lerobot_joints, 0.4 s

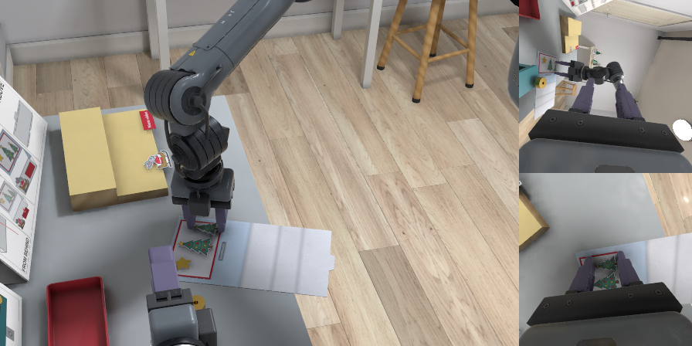R joints 53 51 -84 86 -74 -28 53, 410 -379 20, -7 -19 -98, -94 34 0, 42. L joints 57 29 -93 78 2 41 -32, 512 -80 241, -1 -100 0, 0 0 100, 41. Torso joints 699. Camera 550 529 911, -19 -74 -65, -97 23 2
{"right_j1.pos": 53.2, "right_j2.pos": 51.0, "right_j3.pos": -83.8, "right_j4.pos": 85.7, "right_j5.pos": -74.5, "right_j6.pos": -27.9, "right_j7.pos": 52.8, "right_grip.pos": 45, "left_j1.pos": 57.4, "left_j2.pos": 28.7, "left_j3.pos": -92.6, "left_j4.pos": 78.0, "left_j5.pos": 2.5, "left_j6.pos": 41.1, "left_j7.pos": -32.3, "left_grip.pos": 43, "t1.pos": 699.0}

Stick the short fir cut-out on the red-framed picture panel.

{"right_j1.pos": 52.8, "right_j2.pos": 50.8, "right_j3.pos": -83.9, "right_j4.pos": 84.9, "right_j5.pos": -73.8, "right_j6.pos": -27.9, "right_j7.pos": 52.2, "right_grip.pos": 60, "left_j1.pos": 57.4, "left_j2.pos": 28.7, "left_j3.pos": -92.6, "left_j4.pos": 78.0, "left_j5.pos": 2.5, "left_j6.pos": 41.1, "left_j7.pos": -32.4, "left_grip.pos": 43, "t1.pos": 699.0}
